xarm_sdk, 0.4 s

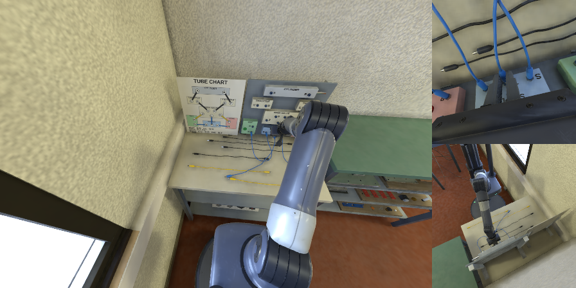R 704 -142 832, 51 1 -86, -1 100 0, 11. Camera 19 161 1486, 66 7 -75, 11 -99 0
arm.set_servo_cartesian([703.9, -142.1, 831.5, -179.9, 30.9, -179.1])
arm.set_gripper_position(82)

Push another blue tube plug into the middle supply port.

arm.set_servo_cartesian([713.9, -141.9, 832.5, -179.9, 30.9, -179.1])
arm.set_gripper_position(0)
